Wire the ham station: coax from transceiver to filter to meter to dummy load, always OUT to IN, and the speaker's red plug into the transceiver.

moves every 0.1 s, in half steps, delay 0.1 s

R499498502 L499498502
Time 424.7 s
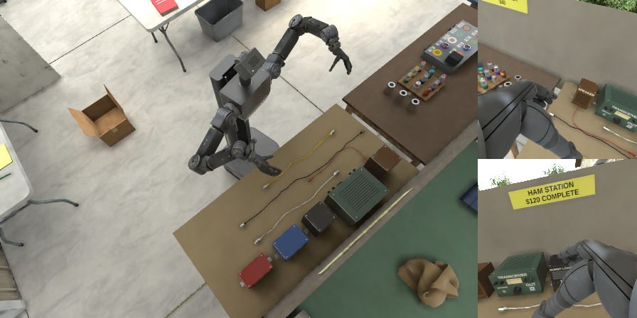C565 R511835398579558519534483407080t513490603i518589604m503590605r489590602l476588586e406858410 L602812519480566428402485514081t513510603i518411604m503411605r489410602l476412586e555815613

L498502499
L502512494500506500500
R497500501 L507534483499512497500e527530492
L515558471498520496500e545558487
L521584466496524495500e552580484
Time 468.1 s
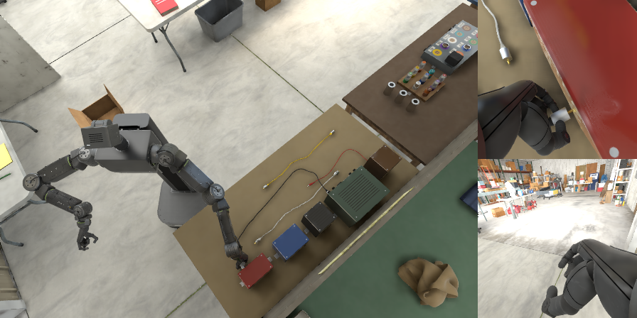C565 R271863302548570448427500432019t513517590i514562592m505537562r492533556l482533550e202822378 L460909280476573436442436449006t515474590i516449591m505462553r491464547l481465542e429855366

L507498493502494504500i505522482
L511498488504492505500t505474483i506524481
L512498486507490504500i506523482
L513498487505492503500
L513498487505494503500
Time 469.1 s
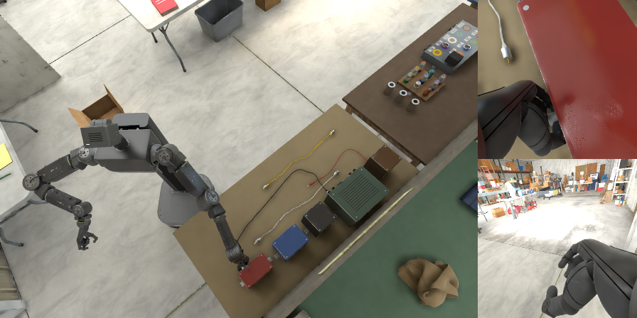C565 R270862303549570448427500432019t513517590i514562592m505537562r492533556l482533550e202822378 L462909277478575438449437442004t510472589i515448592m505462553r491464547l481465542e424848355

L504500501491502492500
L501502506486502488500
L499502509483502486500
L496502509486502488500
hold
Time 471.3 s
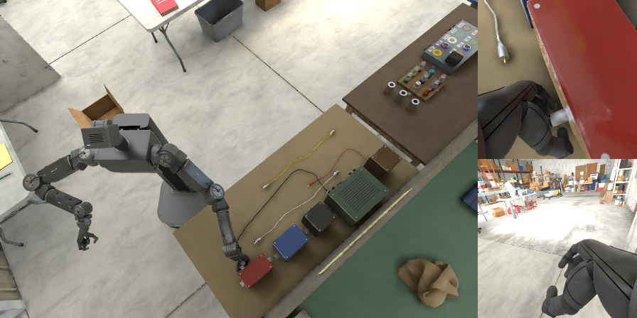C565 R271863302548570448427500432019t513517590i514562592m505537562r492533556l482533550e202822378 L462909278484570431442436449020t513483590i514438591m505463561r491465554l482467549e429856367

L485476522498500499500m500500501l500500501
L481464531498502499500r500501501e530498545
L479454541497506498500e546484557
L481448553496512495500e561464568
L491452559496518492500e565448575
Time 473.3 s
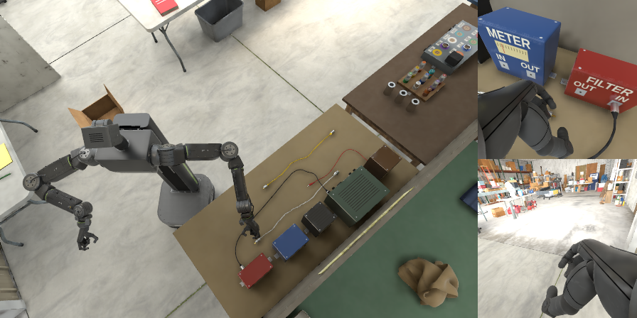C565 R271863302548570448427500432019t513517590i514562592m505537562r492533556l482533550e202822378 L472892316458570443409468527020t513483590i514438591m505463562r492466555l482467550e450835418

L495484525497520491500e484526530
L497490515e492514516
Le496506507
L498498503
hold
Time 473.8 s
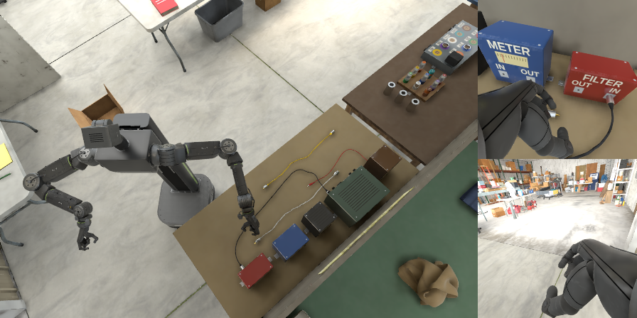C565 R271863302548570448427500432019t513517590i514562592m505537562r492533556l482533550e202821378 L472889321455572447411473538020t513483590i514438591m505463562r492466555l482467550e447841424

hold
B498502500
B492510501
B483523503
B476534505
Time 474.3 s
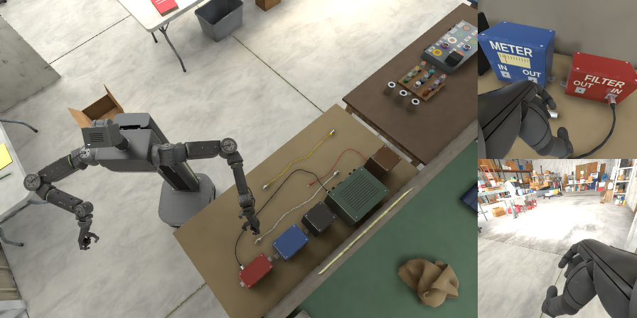C565 R273863303549570448427501432019t513517590i514562592m505537562r492533556l482533550e204821379 L474889322456572447411473537020t513483590i514438591m505463562r492466555l482467550e449841426

B473539505
B474537505
B480528504
B489515502
L483492493499500497500
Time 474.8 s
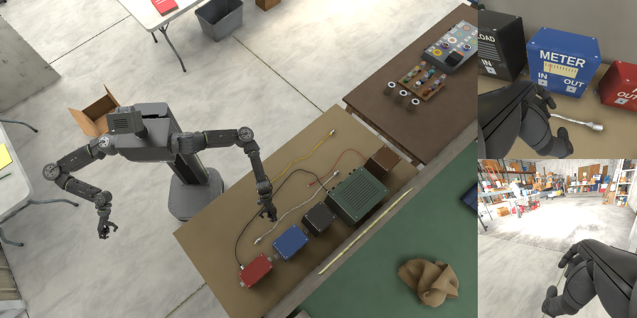C565 R297862317549570449428499430019t513517590i514562592m505537562r492533556l482533550e225821390 L497890339456571445411473536020t513483590i514438591m505463562r492466555l482467550e469841442

L486494493
hold
hold
hold
hold
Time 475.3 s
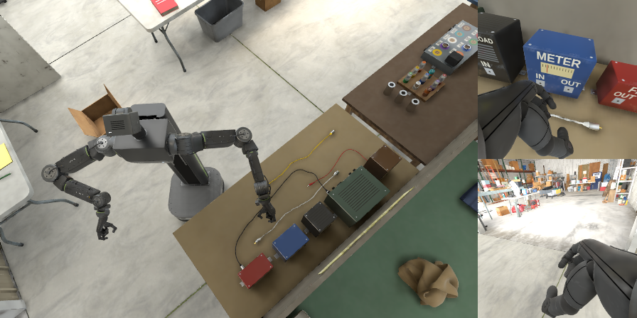C565 R295863316549570449428500430019t513517590i514562592m505537562r492533556l482533550e224821390 L495889338457572445411473536020t513483590i514438591m505463562r492466555l482467550e468841441

hold
hold
hold
hold
hold
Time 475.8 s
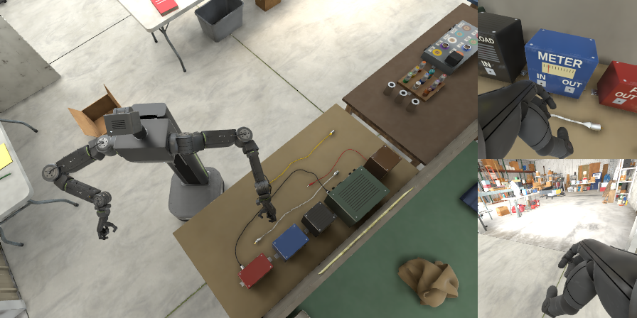C565 R294863316549570449428500430019t513517590i514562592m505537562r492533556l482533550e224821390 L495889338457572445411473536020t513483590i514438591m505463562r492466555l482467550e468841441

L504506498498508496500
L506516492497516493500
L508524481496524488500
L507528476494530484500
L500526471492534483500
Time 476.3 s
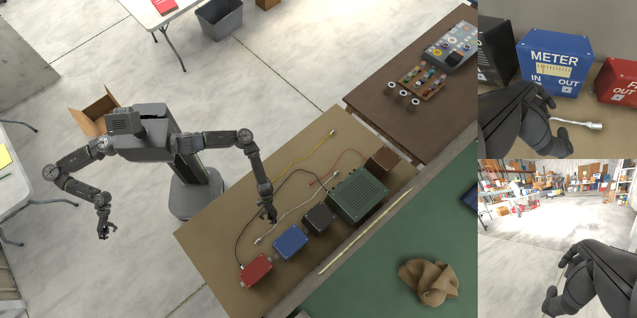C565 R295863316549570449428500431019t513517590i514562592m505537562r492533556l482533550e224821390 L496894335454573450415480548020t513483590i514438591m505463562r492466555l482467550e470840437

L490520469491534482500
L479512467492536480500
L471506461492536480500
L471506454492534483500
L476512450493530486500
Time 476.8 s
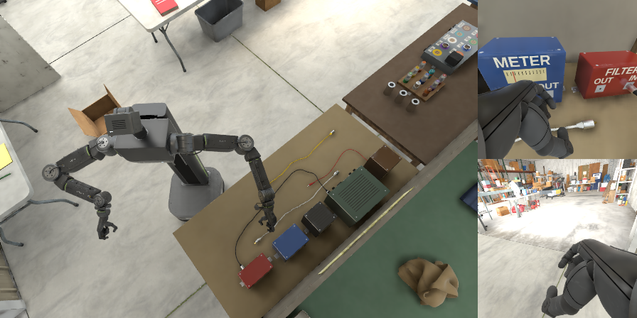C565 R295863316549570449428500431019t513517590i514562592m505537562r492533556l482533550e224821390 L492897327452577458430495571020t513483590i514438591m505463562r492466555l482467550e469844429

L481526456495522489500
L486540467497512493500
L487544479498506496500
L490538491
L494522498
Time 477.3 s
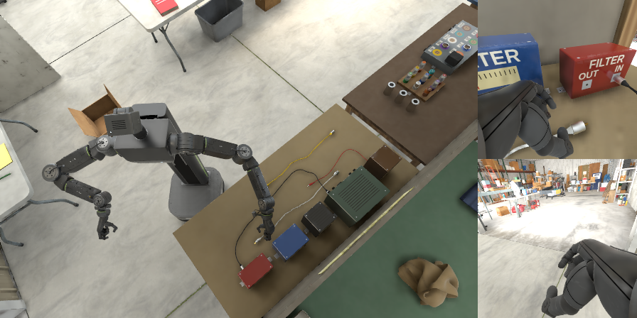C565 R295863316549570449428500431019t513517590i514562592m505537562r492533556l482533550e224821390 L489905319451578461437500578020t513483590i514438591m505463562r492466555l482467550e466852421

hold
hold
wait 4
L501498503
hold
hold
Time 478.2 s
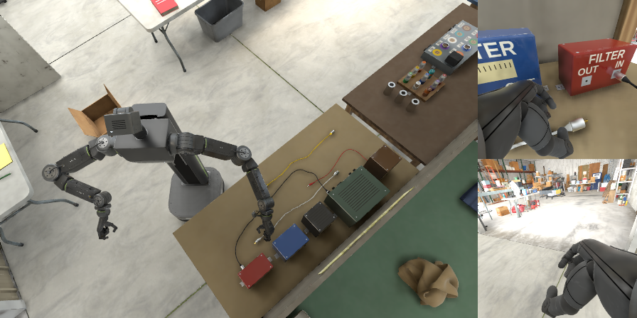C565 R295863316549570449428500430019t513517590i514562592m505537562r492533556l482533550e224821390 L489907319452578461437500578020t513483590i514438591m505463562r492466555l482467550e465854420

hold
L487508494501500498500t501498500
L478518485t501493499i501507498m500500499r500500499l500500499
L472526481t500498500i500502500m500501500r500499500l501500500
L475530480t500495499i500505499m500500499
L478530485t501486495i502513495m500500498r500500498l500499499e489514481
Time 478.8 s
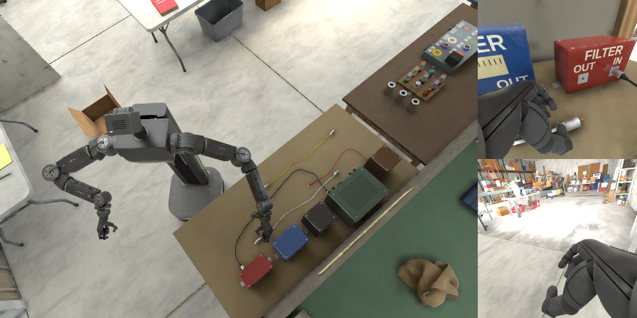C565 R295863316549570449428500431019t513517590i514562592m505537562r492533556l482533550e224821390 L486910317452579462437500578014t514479590i515442590m505463562r492466555l482467549e464856418

L483528489t500501500i500501500m500499500r500500501l500500501
L489522495t500504502i499496502m500500501r500500501l500500501
L492516497
L494510498
Lt500501500
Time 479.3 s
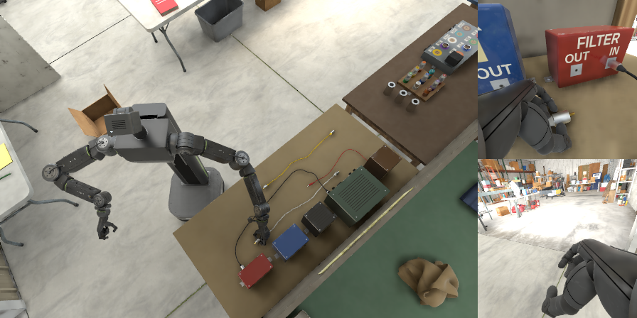C565 R295863316549570449428500430019t513517590i514562592m505537562r492533556l482533550e224821390 L483916314452579462437500578013t514478590i514443591m505463562r492466556l482467550e461859415

hold
Lm500500501
hold
Lt500497500i500503500
Lt501495500i501505500
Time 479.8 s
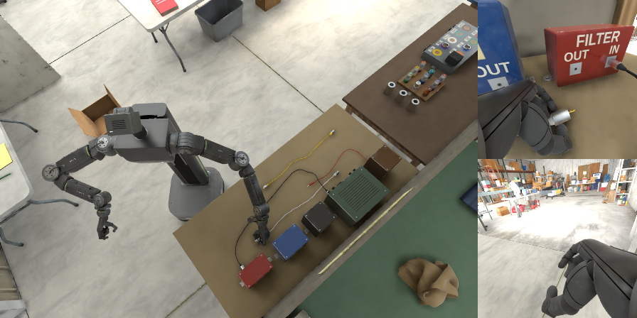C565 R295863316549570449428500430019t513517590i514562592m505537562r492533556l482533550e224821390 L483916314452579462437500578014t514479590i514442591m505464561r492466556l482467550e461859414

hold
Lt500497500i500505500
Li500505500
Lt499503500i500501500
Lt500495497i501507496m500500499r500500499l500500499
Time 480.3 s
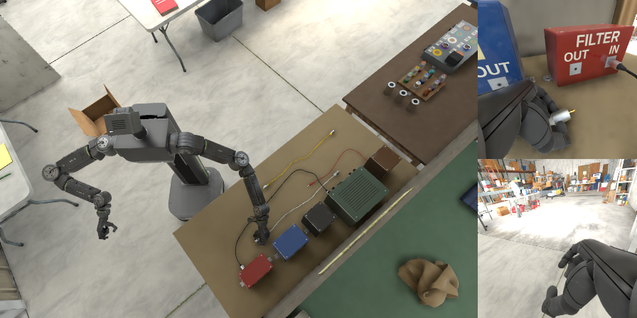C565 R295863316549570449428500430019t513517590i514562592m505537562r492533556l482533550e224821390 L483916314452579462437500578007t514476591i515448592m505464561r492466556l482467550e461859414

Lt502484492i503515491m500500498r500500497l500500498
Lt503478488i505520487m500500497
Li504518488m500500497l501500498
Li504519488r500500498l501500498
Lt502484492i503516491m500500497r500500498
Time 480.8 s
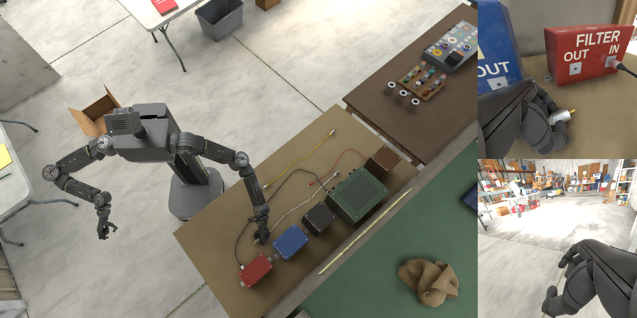C565 R295863316549570449428500430019t513517590i514562592m505537562r492533556l482533550e224821390 L483917314452579462437500578005t515474590i515449591m505464558r492466553l482467548e461859414

Lt501489495i502512494r500500498l500500498
Lt501492496i502510495m500500497r500500498l500500498
L498496503r500500498
L495488504t501491496m500500498r500500498l500499498
L492474504502498501500
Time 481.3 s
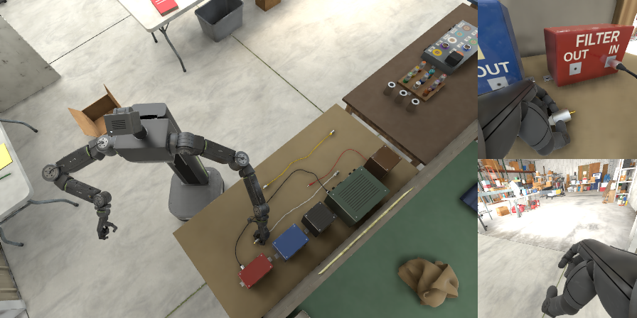C565 R295863316549570449428500430019t513517590i514562592m505537562r492533556l482533550e224821390 L482916314452579462437500578005t515474590i515449592m506464554r492466550l482467545e461859415

L483462500503494502500
L471456497505490503500m500499499r500499498l500499499
L455454491506484506500t501488495i502511494
L441454487506478509500t501486493i502513492l500499499
L430458482508474510500t502484492i503515491r499499499
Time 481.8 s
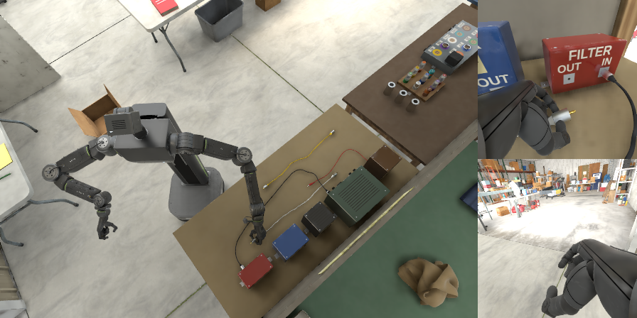C565 R295863316549570449428500431019t513517590i514562592m505537562r492533556l482533550e224821390 L475907313453579461431495572005t514474590i517449592m505463553r492465547l482465543e467850418

L425462476509468511500t503482490i502517489
L418468471511464512500t504481489i501518488r500499500
L413470468513460513500t504480488i504519487r500499500
L413474468513460513500
L416476467512460515500
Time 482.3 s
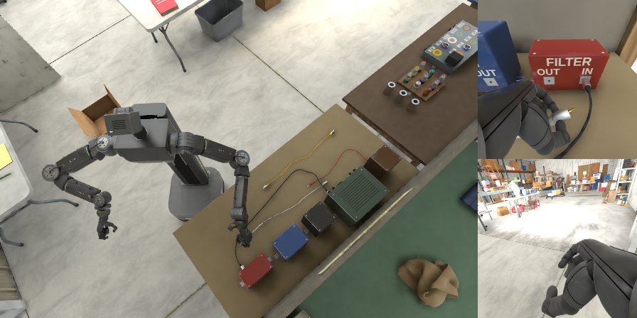C565 R295863316549570449428500431019t513517590i514562592m505537562r492533556l482533550e224821390 L457901306457579455415482549005t515474590i515449591m505463553r491464547l482465543e460860413

L425480471512460515500
L435482478512460515500
L449486482510462517500
L460488488510462517500t501484491i503516490e469514453
L474492492508462517500t501489495i502511494m500499499r500499499l500500499e486498459
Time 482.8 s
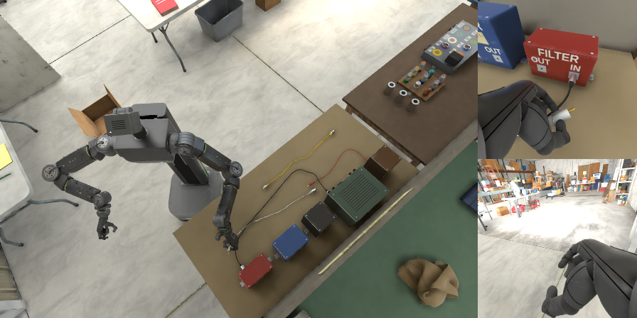C565 R294863316549570449428500431019t513517590i514562592m505537562r492533556l482533550e224821390 L443897300462578450407468519005t515473590i515449592m506463553r491464547l482465543e450868402

L489494498508460517500t501492496i502509495e519466465
L507498504507460519500e538446475
L524500511507460519500t501490495i502510494e544440484
L541502518504460519500t501488494i501512493m500500501r500501500e538450497
L552506523501460520500t502485493i502514492l500500501e533460508
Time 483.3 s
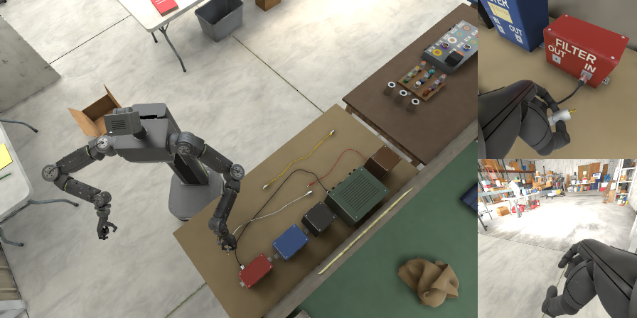C565 R294863316549570449428500430019t513517590i514562592m505537562r492533556l482533550e224821390 L444897300468576443411456492006t515474590i515449591m505462552r492463546l481465542e455861397

L562508523501460520500t502486494i503513493e531462511
L568512522501462520500t501491496i502509495e529462510
L570516514502462518500e518472505
L569522508500464517500
L567526497499468516500
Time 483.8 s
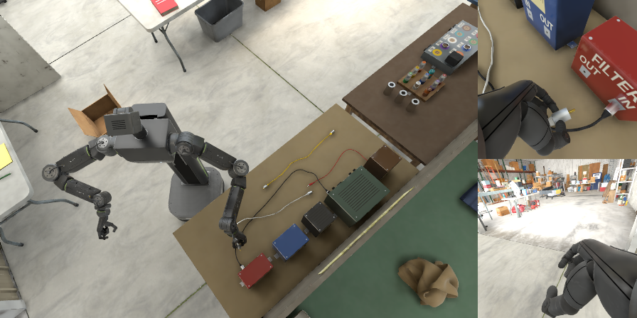C565 R294862316549570449428500430019t513517590i514562592m505537562r492533556l482533550e224821390 L459900304475572435425443466006t515474590i515449591m505462553r492464546l481465543e462852399

L564530488498472513500t501489495i502511494
L552532480499476512500t502486493i503513492
L544530474500482507500t502484492i503515491
L533524476499488504500t502482491i503516490
L522518481499492502500t502481489i504518488
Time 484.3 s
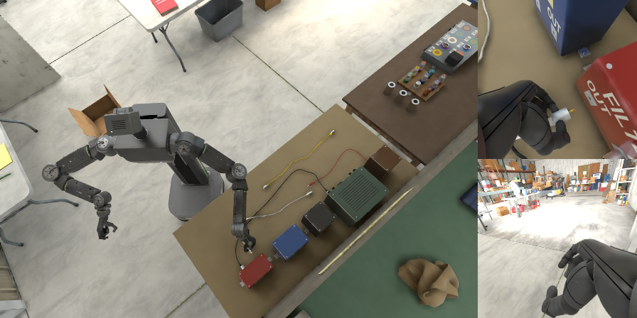C565 R295863316549570449428500431019t513517590i514562592m505537562r492533556l482533550e224821390 L473907299481569431440436452006t515474590i515449591m505462553r492464546l481465543e457855393

L512510489t502480488i504519487
Lt502482490i503518488
Lt502487493i502514492m500500499r500499500l501500499
Lt501492496i501509495
hold
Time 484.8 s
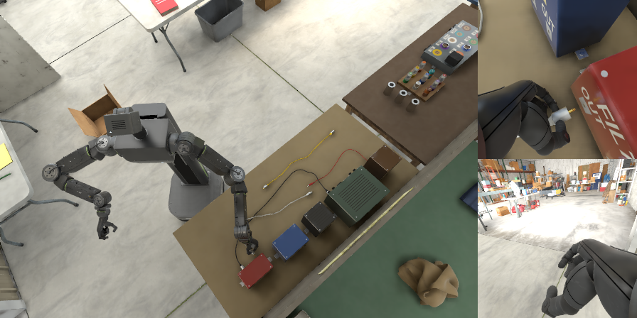C565 R295863316549570449428500430019t513517590i514562592m505537562r492533556l482533550e224821390 L475909297483569430441436451006t515474590i517449592m505462552r492464546l481465542e456855391

Lt501491496
hold
L499498502
L505498496505504503500
L508498491507508507500
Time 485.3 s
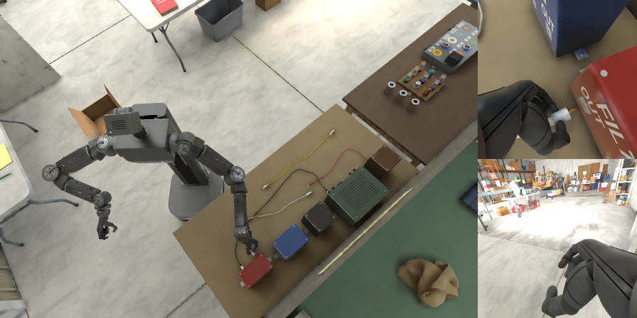C565 R295863316549570449428500430019t513517590i514562592m505537562r492533556l482533550e224821390 L475909297482570431441436451006t515474590i515449591m505462552r492463546l482465542e456855390

L511498488507508507500
L508498491
L507498493
L506498494
L506498494
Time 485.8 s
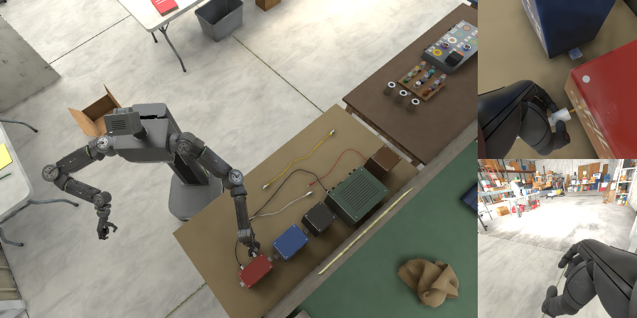C565 R295863316549570449428500430019t513517590i514562592m505537562r492533556l482533550e224821390 L477909295477571434441436451006t515474590i515449591m505462552r492463546l482465542e453854385

L504498493
hold
Lt502490496i502510495m500501501l500500501
Lt502488494i502512493
Lt503486493i503514492
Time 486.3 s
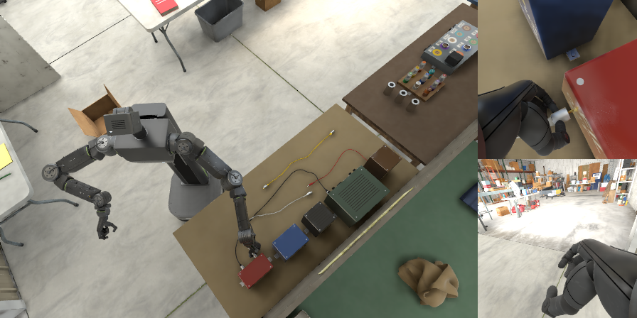C565 R294863316549570449428500430019t513517590i514562592m505537562r492533556l482533550e224821390 L477909294477571434441436451005t514474590i515449591m505462553r492463547l482465543e453854384

Lt503484492i504516490
L503496499t503480489i504519487r500501500
L506496494503494502500t504475484i506523482
L509496490507490504500
L512496486508488506500t505474483i506524481
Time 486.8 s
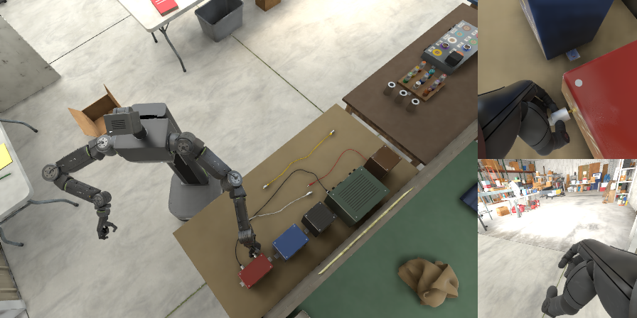C565 R294862316549570449428500431019t513517590i514562592m505537562r492533556l482533550e224821390 L478909293478572434443436448005t514473590i515449591m506463553r492464547l482465543e451853381

L512496486507490504500
L512496486505492503500
L512496486502494504500
L513496487
L511496488502496501500
